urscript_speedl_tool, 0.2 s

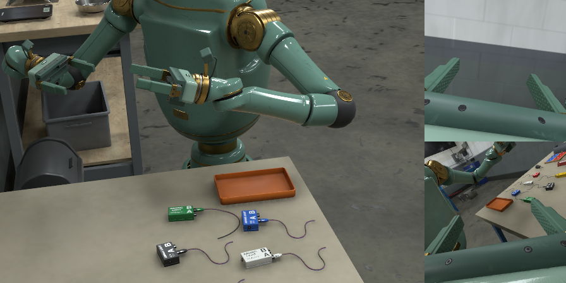R -390 698 1747, 86 7 -50, -51 18 -84, 110. L -185 575 1438, -93 -33 -18, -22 10 97, 110. Camera 939, -2 46 89, 100 4 0

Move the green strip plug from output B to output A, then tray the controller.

speedl(in_tool([0.000, 0.000, 0.000, 0.00, 0.00, 0.00]), a=5) # right
rq_move(0) # right
speedl(in_tool([-0.271, 0.102, -0.040, -0.67, -0.90, -0.03]), a=5) # left
rq_move(0) # left
